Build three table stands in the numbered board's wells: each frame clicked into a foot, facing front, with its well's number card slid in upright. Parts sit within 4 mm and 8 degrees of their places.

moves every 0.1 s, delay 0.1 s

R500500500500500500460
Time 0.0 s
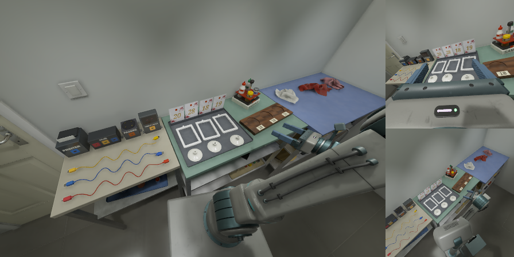C549 R593607344438517577578525558110e575533274

R498504503500500500460
R494510508500500500460
R490520515499501498468
R486529521496504495500
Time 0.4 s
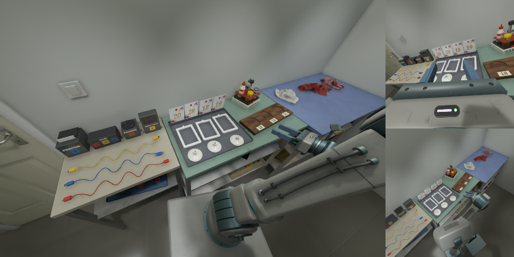C549 R591611347439518577578524557042e576534275

R483537526493507492500
R482541529491509489500
R482544531490511487500
R482544531488512486500
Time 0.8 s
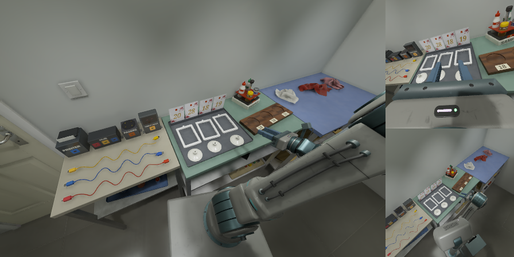C549 R584628359452534581588518544042e575534282

R483543529488512487500
R485540527489511488500
R487536524490510489500
R488532520491509490500
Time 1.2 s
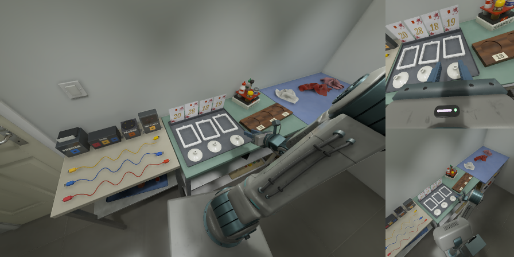C549 R577645371472554580596508528042e573535290

R489528516492508492500
R492526513493506494500e502508521
R496524509495505495500e505510519
R499520505e506510517
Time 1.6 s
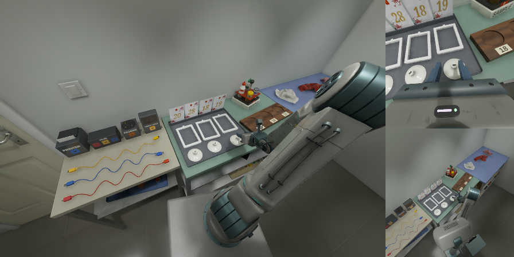C549 R573657377485564576598501518042e574538299

R500513501e504507512
R500505500e502503505
Re501501501
hold
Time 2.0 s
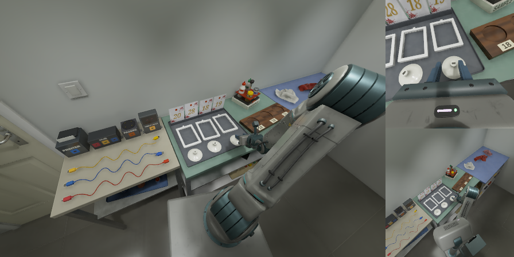C549 R573660377486564576598500518042e575540303

hold
R501506506
R503513512
R503520516499501500500
R503523516
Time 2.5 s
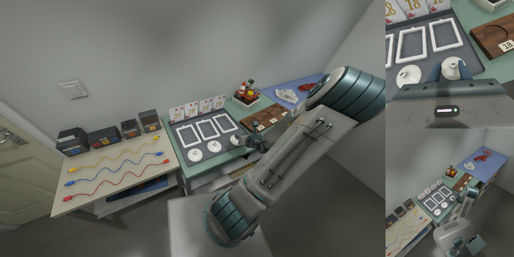C549 R574664380486564576598500517042e578544308

R501521510500500499500
R501516505
R500508501
hold
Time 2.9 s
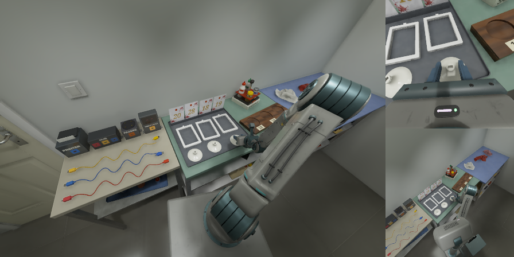C549 R574672384487564575599500517042e581550314

hold
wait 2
R500500500500500500460
R500500500500500500460
R500500500500500500461
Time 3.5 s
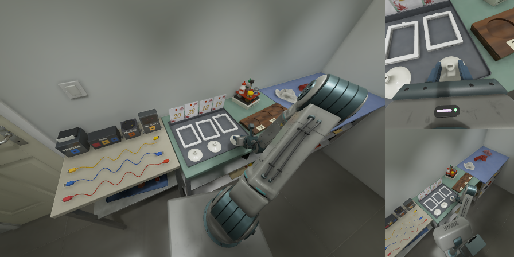C549 R575672384487564575599500517024e581550314

hold
R500495500
R500486500e496490488
R501476500e493483481
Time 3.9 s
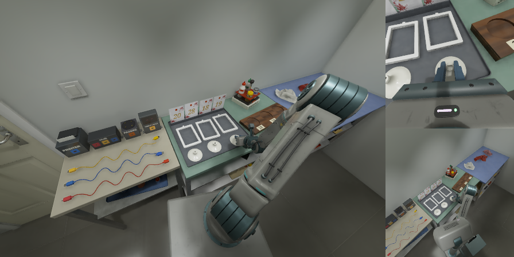C549 R574671384487564575599500517019e580548312

R502469501500498500500
R503470503500496500500
R506477505499496500500
R512486510500496500500
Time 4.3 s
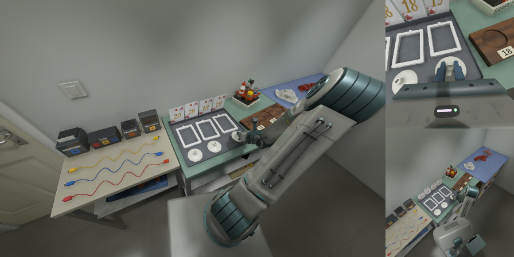C549 R576659385485565575598499520019e577541303

R518493516500496500500
R523497519500495500500
R526498521500494500500
R527498523500494500500
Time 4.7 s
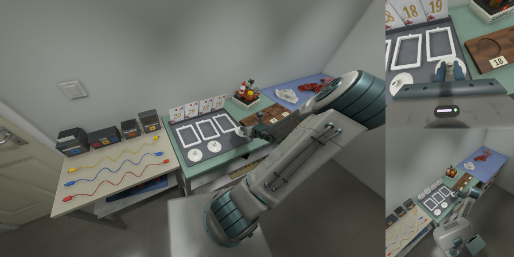C549 R584656391480565573596500527019e583545302

R529498525500494500500
R532498527500493500500
R537498530500492500500
R538498531500492500500
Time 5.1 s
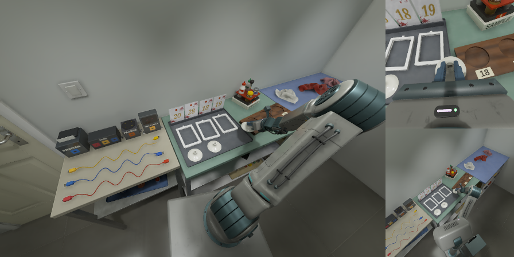C549 R597655402473565571593500536019e588552309

R536498529501492500500
R530499524501494500500
R524500519500496500500
R515505516500497500500
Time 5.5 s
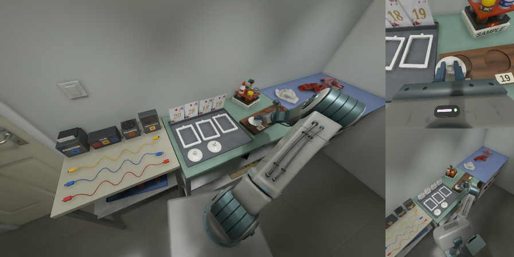C549 R610655414465565568589500546019e591563318

R509514513501498500500
R504519510501499500500
R501518507
R499513505
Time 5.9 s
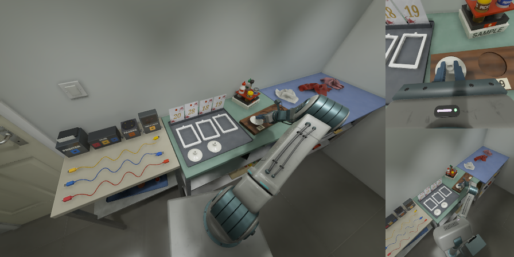C549 R614660419463564567587500548019e594571322

hold
hold
hold
hold
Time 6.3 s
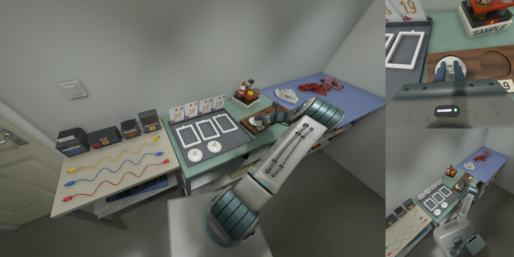C549 R614663420463564567587500548019e595572323

hold
R497502504
R494504507
R494506507
R497505504
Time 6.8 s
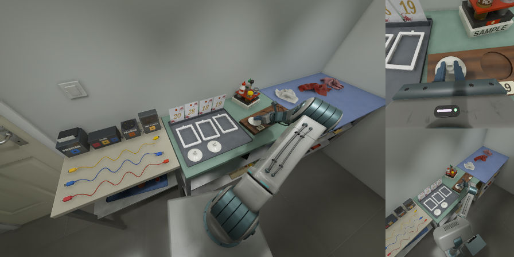C549 R612664421463564567588500548019e594573324

R499505501
R499506500
R499506500
R500505500
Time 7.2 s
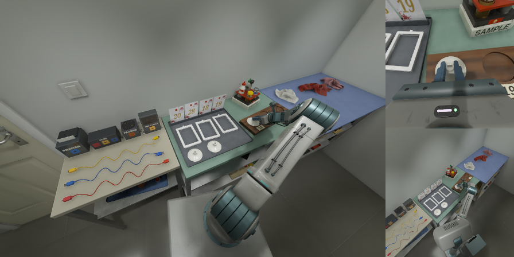C549 R612667422463564567588500548019e595575325

hold
hold
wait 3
R500500500500499500523
hold
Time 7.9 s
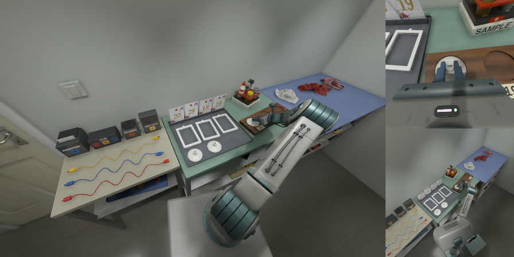C549 R612668422463564567587500548019e595575325

hold
hold
R500495499
R501487497
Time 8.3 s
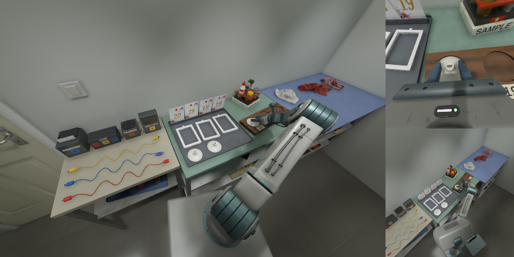C549 R612667422463564567587500549042e595575325

R501480495
R499478494499500500500
R492484493498500499500
R481492491497500498500
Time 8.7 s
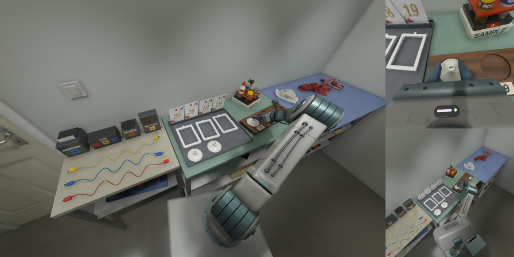C549 R611659420463565566587500549042e592568323

R469498488494500497500
R457501484489500495500
R448503480485500493500
R442504478483499492500
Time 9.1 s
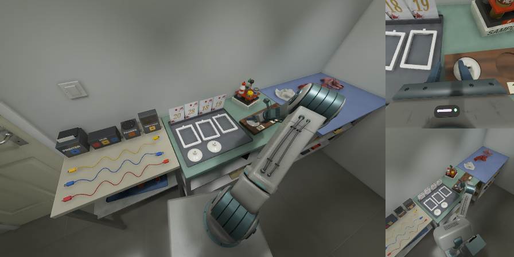C549 R594659413468576556587501549042e580556323

R441504477483499492500
R440503477485500493500
R440502477487500494500
R440502477489500494500
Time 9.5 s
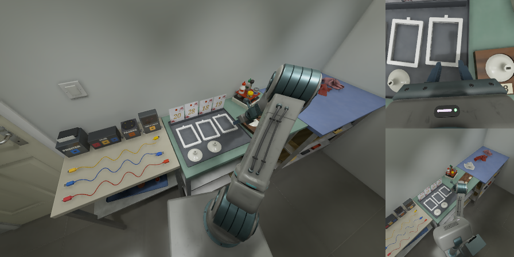C549 R569661404476589538587503549042e558545325

R440502478491500495500e458484495
R439501478493500497500
R439501479495500498500
R439501480497500499500
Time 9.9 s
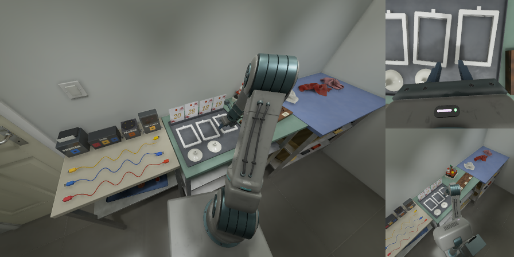C549 R543661395481594529588503548042e541539322

R439501480498500499500
R439501480
R438501480501500501500
R438501481503500502500
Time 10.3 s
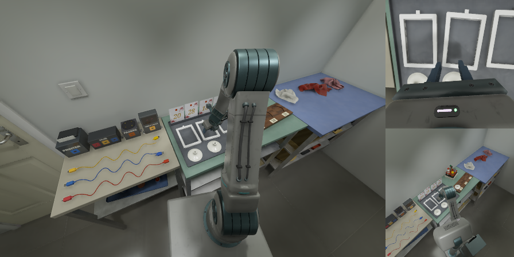C549 R517662386482594528588503548042e528536317

R439500481505500502500
R438500482507500503500
R441500483508500504500
R448499486508500504500e510503506
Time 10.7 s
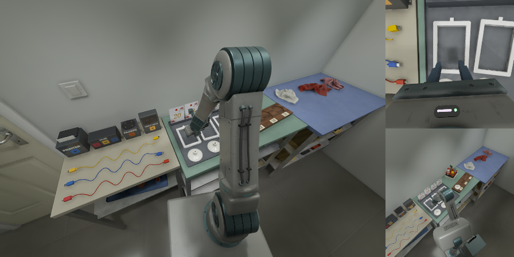C549 R491662379478590537588502548042e525534315

R453498488508500504500e511507511
R453498489510500505500e509509516
R453498489511501506500e503512520
R451498488513500507500e494515523
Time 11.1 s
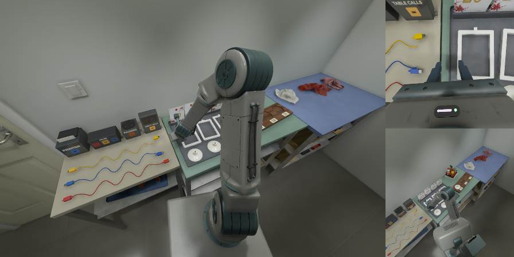C549 R471661374473583549588501547042e527538321

R448498487514500507500
R446498486515500508500
R449498487513500507500
R457498488509500505500
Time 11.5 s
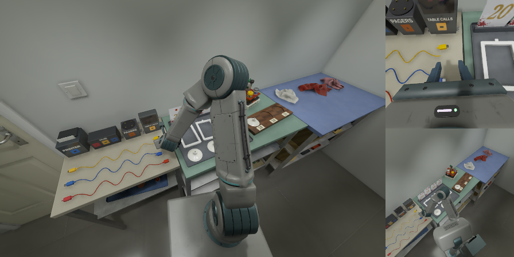C549 R449661368465569564588500547042e517546330

R467498491505500502500
R476500493503500501500
R485500496
hold
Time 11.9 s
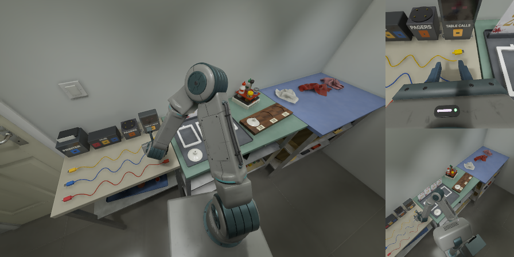C549 R438661364464564568588500547042e509550332

hold
hold
R500500500
hold
hold
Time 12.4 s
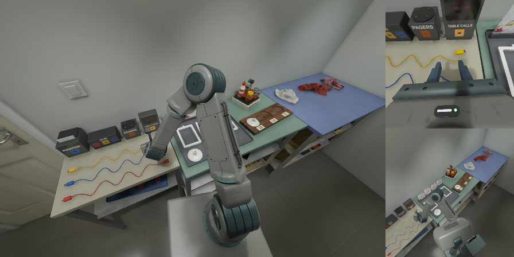C549 R438660364464564568588500547042e508550332

hold
B496500500
B484500500
B467500500
B454500500
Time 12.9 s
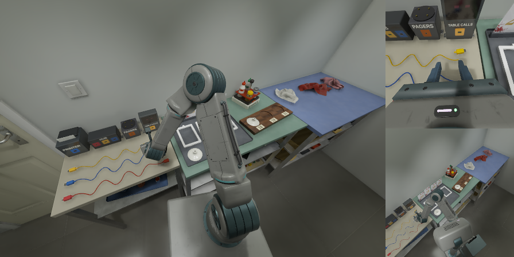C549 R438661364464565567588500547042e509550329

B448500501
B451500501
B461500500
B476500500
